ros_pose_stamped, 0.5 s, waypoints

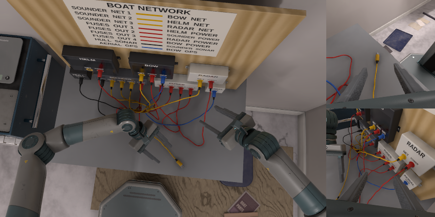R 601 -271 260, 44 53 -72, 77 -64 -1, 71. L 453 -105 90, -36 -57 -74, -85 52 1, 74. Base. Camera 394 -110 1271, 21 2 -98, 11 -99 0
right_pose: {position: {x: 0.6006, y: -0.2712, z: 0.2603}, orientation: {x: -0.841, y: -0.393, z: -0.335, w: 0.161}}
right_gripper: {position: 0.0715}
left_pose: {position: {x: 0.4532, y: -0.1053, z: 0.0904}, orientation: {x: 0.456, y: -0.814, z: 0.172, w: 0.315}}
left_gripper: {position: 0.0743}
base: {forward: 0.0000, left: 0.0000, turn_left: 0.000}

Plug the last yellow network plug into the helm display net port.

right_pose: {position: {x: 0.5721, y: -0.3823, z: 0.2644}, orientation: {x: -0.762, y: -0.461, z: -0.386, w: 0.238}}
right_gripper: {position: 0.0745}
left_pose: {position: {x: 0.4308, y: -0.1656, z: 0.0702}, orientation: {x: 0.402, y: -0.833, z: 0.164, w: 0.343}}
base: {forward: 0.0002, left: 0.0000, turn_left: 0.000}
